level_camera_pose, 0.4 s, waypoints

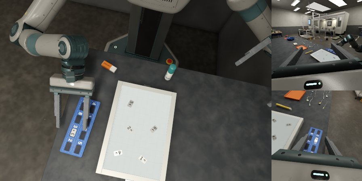R -143 764 181, -5 68 -73, -100 0 7, 75. L 381 533 256, -81 7 -58, -58 -13 80, 128. Camera 826, 9 92 38, 100 -9 0
R464691295495568427400500507075 L595633314419507442442487580128

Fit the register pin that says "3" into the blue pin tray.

R465676301494568427400500507128
